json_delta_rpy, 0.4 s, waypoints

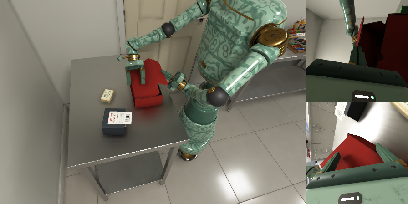R 572 1 112, 11 71 -70, 52 -64 -57, 108. L 407 -15 141, 73 -56 39, 45 -4 -89, 2. Base. Camera 750 699 809, -25 -59 -77, -95 32 7

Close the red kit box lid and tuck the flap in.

{"right": {"position": {"x": -0.4, "y": 0.1, "z": 0.0}, "rotation": {"roll": 0.0, "pitch": 0.2, "yaw": -0.1}}, "left": {"position": {"x": 1.8, "y": 0.3, "z": -3.4}, "rotation": {"roll": 0.3, "pitch": 8.8, "yaw": 0.4}, "grip": 0.15}, "base": {"forward": 0.1, "left": 0.1, "turn_left": 0.0}}
